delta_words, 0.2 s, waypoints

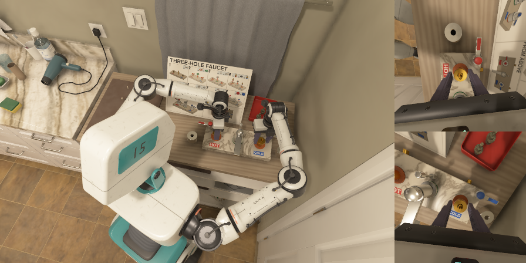R 301 1040 551, 0 100 0, 100 0 6, 48. L 86 1041 598, 0 100 0, 6 0 100, 48. Base. Camera 1115, -1 86 50, 100 1 0

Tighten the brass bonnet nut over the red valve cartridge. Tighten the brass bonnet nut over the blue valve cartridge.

R right 0 ccw 27 L away 1 ccw 26 B500500500
